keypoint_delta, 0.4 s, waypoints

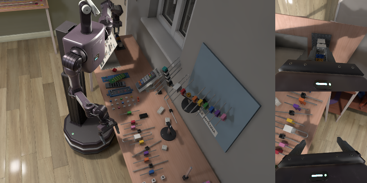R -56 1339 823, 34 88 -34, -71 0 -71, 110. L -101 1350 2083, 5 99 -13, 92 0 39, 30. Base. Camera 1448, 6 73 68, 100 -9 0

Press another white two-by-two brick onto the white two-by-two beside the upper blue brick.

R500500500 L501509498491500496509500504
